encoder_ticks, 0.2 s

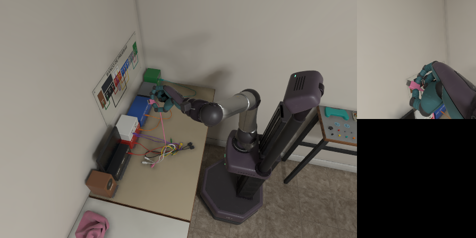R joints -42 16 22 47 -85 86 109, 512 285 634, 84 16 -52, 42 -80 44, 5, tips 17 33 107, 19 60 108, 7 45 63, -10 43 56, -22 42 51. Torso joints 586. Base. Camera 285 800 1220, 15 -61 -78, -97 -23 0
1572,2227,2301,2585,1084,3029,3290,5,17,33,107,19,60,108,7,45,63,-10,43,56,-22,42,51,586,0,0,2048

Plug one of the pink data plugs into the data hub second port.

1561,2224,2289,2562,1027,2971,3314,0,19,39,103,20,52,104,7,45,63,-10,43,56,-22,42,51,586,0,0,2048
